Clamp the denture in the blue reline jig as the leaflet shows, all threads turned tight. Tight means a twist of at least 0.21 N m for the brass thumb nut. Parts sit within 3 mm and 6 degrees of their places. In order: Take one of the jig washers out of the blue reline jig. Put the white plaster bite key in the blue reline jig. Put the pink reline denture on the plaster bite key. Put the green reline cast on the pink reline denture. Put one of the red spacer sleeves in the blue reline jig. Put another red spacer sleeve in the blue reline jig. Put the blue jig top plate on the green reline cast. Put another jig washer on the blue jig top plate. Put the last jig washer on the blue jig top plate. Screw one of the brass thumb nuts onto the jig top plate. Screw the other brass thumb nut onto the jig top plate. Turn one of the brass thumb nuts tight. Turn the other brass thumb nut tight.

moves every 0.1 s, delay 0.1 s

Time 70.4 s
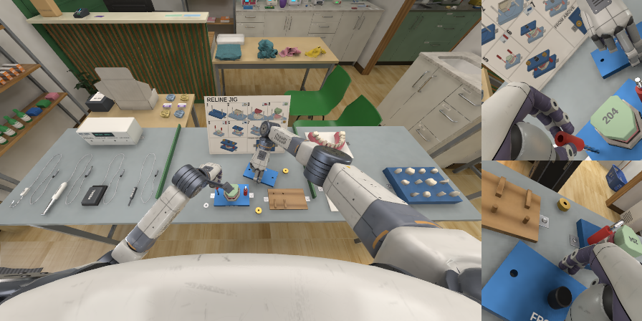C555 R527674355499600502459501409089t515495625i523598626m506600625r490540566l479540559e558593311 L477647327499600500474499403009t515467624i523444625m505442625r490458556l478458551e415630251 E500554

Rt500499500m500495500 Lt500483494
Rt500502500i500497500m500499500
Rt500512502i500491501m500495500r500500498l500500499
Rt501520502i500488502m500491500r500500497l500500497 Lt500482493m500510495
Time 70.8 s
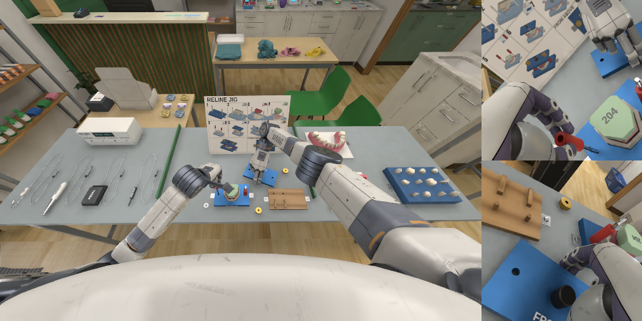C555 R527675355499600500460500408088t515495624i523599625m506596625r490540566l479540559e554593311 L477647327499600500474499403009t515467624i523444625m505442625r490457556l478458551e415630251 E500554

Rt501523502i500488502m500488500r500500497 Li499507497
Rt501522501r500500497l501500498 Lt500481493i499508497m500511495
Rt501522501i499488501m500487500r500500497l501501498
Rt501530500i499484501m500484499r500500497l500501498 L500503500t502475490i498511496m500515493
